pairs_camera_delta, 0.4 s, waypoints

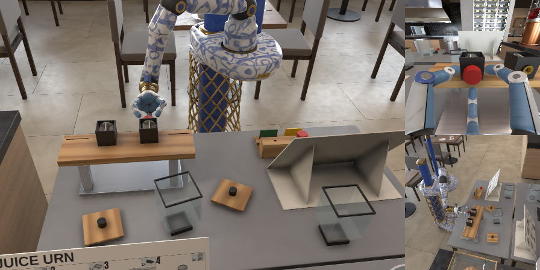R -183 -56 1213, 11 60 -79, -88 43 21, 54, tips 0 -35 146, 30 18 147, -30 18 147. Base. Camera 891, 3 -79 -62

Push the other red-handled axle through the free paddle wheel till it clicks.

position x=+12 y=-65 z=-13 rotation rx=+1.5 ry=-4.0 rz=+5.0 grip=+3 thumb thumb_x=+0 thumb_y=-2 thumb_z=+0 index index_x=+2 index_y=+1 index_z=+0 middle middle_x=-2 middle_y=+1 middle_z=+0 | base forward=+0 left=+0 turn_left=+0.0
